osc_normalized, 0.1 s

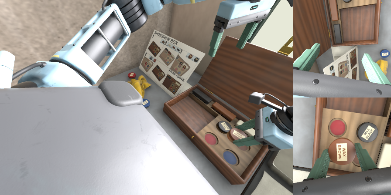R 503 -4 134, -10 21 -97, 94 35 -2, 52. L 565 198 341, 13 -6 -99, -93 35 -15, 88. Base. Head 55 50. Camera 159 63 504, 37 53 -76, 82 -57 0

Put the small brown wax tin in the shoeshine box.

[0.103, -0.070, -0.043, 0.014, -0.005, 0.026, 0.23, 0.000, 0.000, 0.000, 0.000, 0.000, 0.000, -0.60, 0.000, 0.000, 0.000, 0.000, 0.000]
